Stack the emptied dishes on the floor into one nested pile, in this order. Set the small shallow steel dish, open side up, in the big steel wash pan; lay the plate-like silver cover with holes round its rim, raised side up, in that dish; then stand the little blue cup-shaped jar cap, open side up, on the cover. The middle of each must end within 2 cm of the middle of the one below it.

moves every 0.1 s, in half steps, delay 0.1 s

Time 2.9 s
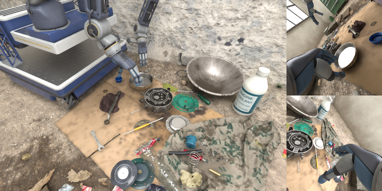C543 R483599387500600500587500451081t513490603i518589604m503590605r489590602e461473411 L493638479501597476491524597043t513489604i518433605m503433605r490432602e516522513

L494546475
L495534484
L498512494500500500500
hold
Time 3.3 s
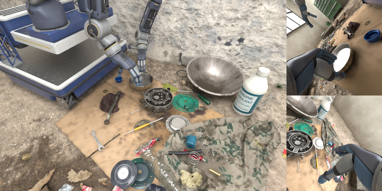C543 R483599387500600500587500451081t513490603i518589604m503590605r489590602e461473411 L492646474500597474498526597044t513489604i518433605m503432605r490432602e517530510

hold
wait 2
L500496500
hold
hold
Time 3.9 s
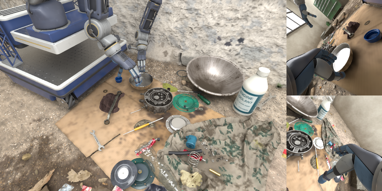C543 R483599387500600500587500451081t513490603i518589604m503590605r489590602e461473411 L492646474500597474498526597044t513489604i518433605m503432605r490432602e517530510

hold
L500516497t500495500i500505500m500505500r500505500
L501532494
L500536493t500495500i500505500m500505500r500505500
L500528493t500496500i500505500m500505500r500505500
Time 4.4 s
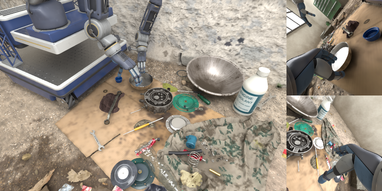C543 R483599387500600500587500451081t513490603i518589604m503590605r489590602e461473411 L492649473500597474498526597037t513486604i518436605m504436605r490435602e517533510

L499522496t500496500i500505500m500505500r500505500
L499518496t500496500i500505500m500505500r500505500
L500510497t500496500i500505500m500505500r500505500
Lt500496500i500505500m500505500r500505500
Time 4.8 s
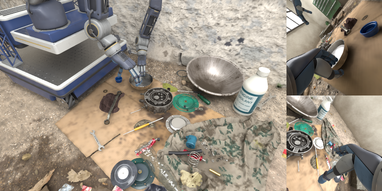C543 R483599387500600500587500451081t513490603i518589604m503590605r489590602e461473411 L492655472500597474498526597027t513481604i518442605m504442605r490441602e516539509

Lt500496500i500505500m500505500r500505500
Lt500495500i500505500m500505500r500505500
Li500505500m500505500r500505500
Lt500495500i500505500m500505500r500506500
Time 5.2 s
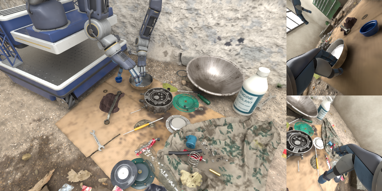C543 R483599387500600500587500451081t513490603i518589604m503590605r489590602e461473411 L492655472500597474498526597016t513477605i518448605m504448605r490447602e516539509

Lt500495500i500506500m500505500r500506500
Lt500495500i500506500m500505500r500500499
Lt499495500i500506500m500505500r500499499
Lt499495500i500502500m500504500
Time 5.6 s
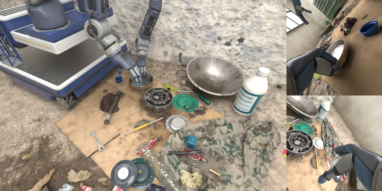C543 R483599387500600500587500451081t513490603i518589604m503590605r489590602e461473411 L492655472500597474499526597004t513471605i518454606m504454605r489451603e516539509

Lt500495500i500501499m500501500
Lt502485494i499511496m500505497r500502499
L500496500t504471484i498520490m501509494r501504499
L501482502t506462474i497526485m501513492r501505498
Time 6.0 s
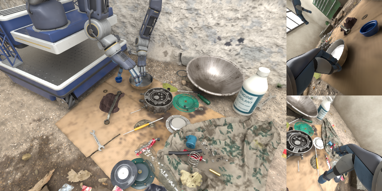C543 R483599387500600500587500451081t513490603i518589604m503590605r489590602e461473411 L492655472500597474498526597000t513468605i518455606m503456606r489450602e516539509

L505462504t506463475
L508444504499498498500i497526485m500513493
L510432503497494500500
L512420503496492501500r500504498
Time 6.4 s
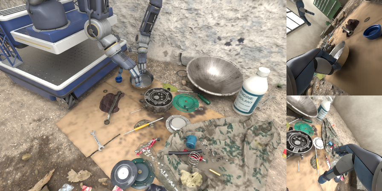C543 R483599387500600500587500451081t513490603i518589604m503590605r489590602e461473411 L493649472501597474498526597000t514465604i518456606m503457605r490452601e517532509

L518410504494490499500e498418507
L532408503494484499500e493414508
L548412501496480501500t504465477i497528484e487416510
L566420501497474500500e484416512
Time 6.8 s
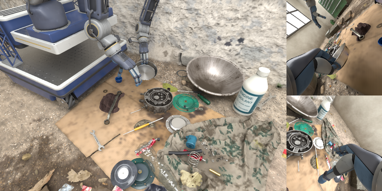C543 R483599387500600500587500451081t513490603i518589604m503590605r489590602e461473411 L497631473503596472490528595000t514465604i518455606m504457605r490452601e516515511

L576428501499470498500
L584432499499468498500
L586436498497468500500
L591444494499470498500
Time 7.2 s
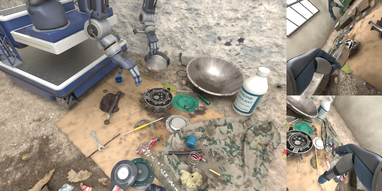C543 R483599387500600500587500451081t513490603i518589604m503590605r489590602e461473411 L513616473509596473470529591000t514465604i518455606m504457605r490452601e512498512

L596454488500470500500
L601468481501472502500
L602478476504476502500
L601490471504480502500
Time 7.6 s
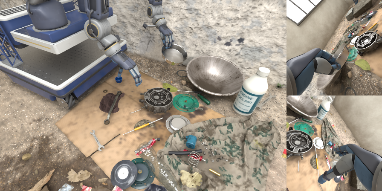C543 R483599387500600500587500451081t513490603i518589604m503590605r489590602e461473411 L533606471514596476451528583000t514465604i518455606m504457605r490452601e509488510

L600498467504480502500
L602502468504480502500
L602504466504480502500
L600512467505480504500
